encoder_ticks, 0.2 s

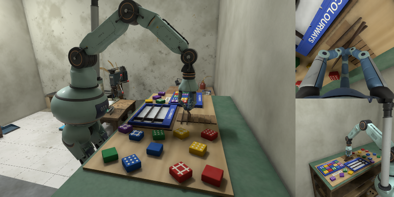R joints 4 45 81 1 47 -18, 570 -40 68, -1 0 -100, 97 24 -1, 0, tips 0 -9 146, 5 4 145, -6 4 145. Torso joints 284. Base. Camera 597 -852 366, -27 92 -29, 96 26 -5
2092,2559,2972,2054,2583,1841,0,0,-9,146,5,4,145,-6,4,145,284,0,0,2048

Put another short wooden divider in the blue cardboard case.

2098,2505,3083,2054,2524,1659,29,0,16,129,-23,-13,120,22,-13,120,284,0,0,2048
